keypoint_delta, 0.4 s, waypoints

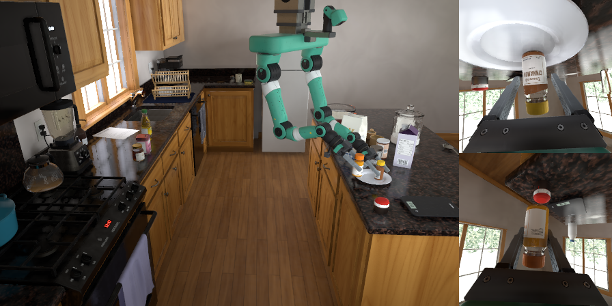R 579 673 1405, 60 53 -60, 71 0 71, 43. L 787 813 1634, 46 53 -71, 84 0 54, 68. Base. Camera 867, -1 39 92, 100 2 0

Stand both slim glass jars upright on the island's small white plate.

R501500502506500507492500493 L491485514503500501496498497
